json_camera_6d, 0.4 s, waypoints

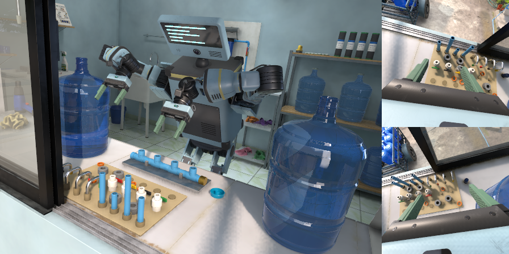R -369 -123 1186, -41 84 -35, -86 -23 46, 110. L -91 23 1000, -40 85 -34, -87 -23 44, 79. Base. Camera 608, 10 -95 -29
{"right": {"position": [-0.369, -0.123, 1.186], "rotation": [-0.307, -0.491, -0.815, -0.858, -0.227, 0.460], "gripper": 0.110}, "left": {"position": [-0.091, 0.023, 1.000], "rotation": [-0.292, -0.475, -0.830, -0.867, -0.234, 0.439], "gripper": 0.079}, "base": [0.000, 0.000, 0.000]}

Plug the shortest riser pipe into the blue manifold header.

{"right": {"position": [-0.369, -0.122, 1.186], "rotation": [-0.307, -0.491, -0.815, -0.858, -0.227, 0.460], "gripper": 0.110}, "left": {"position": [-0.190, 0.137, 0.986], "rotation": [-0.293, -0.476, -0.829, -0.867, -0.234, 0.440], "gripper": 0.044}, "base": [0.000, 0.000, 0.000]}
